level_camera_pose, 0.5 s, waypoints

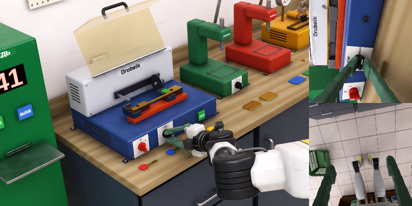R 519 766 1436, -1 100 0, 76 0 65, 124. L -17 920 1503, -63 27 72, 17 96 -21, 10. Camera 962, -4 47 88, 100 8 0
R630691609499600500576500565124 L496730626437527572517596479010

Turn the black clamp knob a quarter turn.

R629691609500600500576500565124 L495731626438528573516596478033
